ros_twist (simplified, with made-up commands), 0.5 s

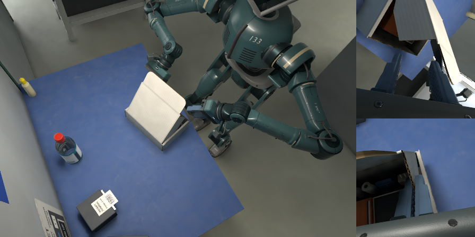R 500 -129 149, 77 12 -63, 11 -99 -6, 2. L 426 107 214, 35 -67 -65, 46 -49 74, 40. Base. Camera 847 426 1136, -34 -32 -89, -80 60 9

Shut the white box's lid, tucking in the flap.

right_twist: {linear: {x: 0.000, y: 0.000, z: 0.000}, angular: {x: 0.00, y: 0.00, z: 0.00}}
right_gripper: {position: 0.000}
left_twist: {linear: {x: 0.008, y: 0.023, z: 0.021}, angular: {x: -0.63, y: 0.31, z: 0.00}}
left_gripper: {position: 0.040}
cmd_vel: {linear: {x: 0.000, y: 0.000}, angular: {z: 0.000}}
